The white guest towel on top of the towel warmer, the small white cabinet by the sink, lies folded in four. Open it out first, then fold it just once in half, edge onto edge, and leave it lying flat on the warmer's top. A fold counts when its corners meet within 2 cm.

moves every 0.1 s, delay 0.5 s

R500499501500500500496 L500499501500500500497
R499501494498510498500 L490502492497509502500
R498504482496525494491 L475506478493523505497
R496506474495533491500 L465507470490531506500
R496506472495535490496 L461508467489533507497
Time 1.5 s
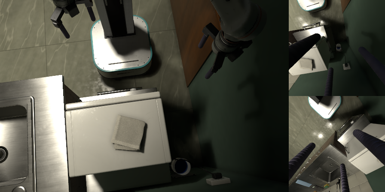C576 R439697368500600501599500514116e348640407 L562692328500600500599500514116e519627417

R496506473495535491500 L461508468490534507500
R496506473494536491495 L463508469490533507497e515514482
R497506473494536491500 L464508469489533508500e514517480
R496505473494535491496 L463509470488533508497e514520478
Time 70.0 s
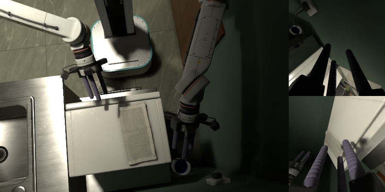C576 R459721301525558422409541500049e352663382 L536710250497564423497423436048e560664396

hold
hold
hold
hold
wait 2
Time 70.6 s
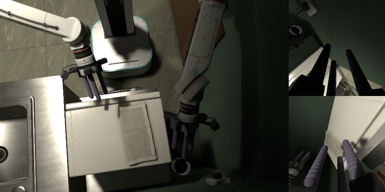C576 R459721301525558422409540501049e352663382 L536710250497564423497423436048e559664396

hold
hold
hold
hold
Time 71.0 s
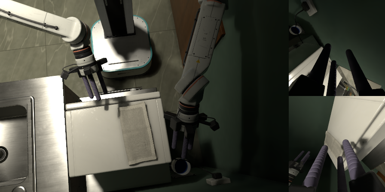C576 R459721301525558422409541500049e352663381 L536710250497564423497423436048e559664396

hold
hold
hold
hold
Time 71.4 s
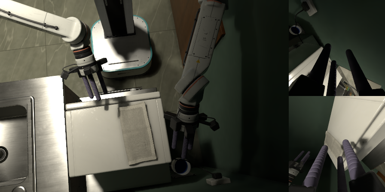C576 R459721301525558422409541501049e352663381 L536710250497564423497423436048e559664396

done
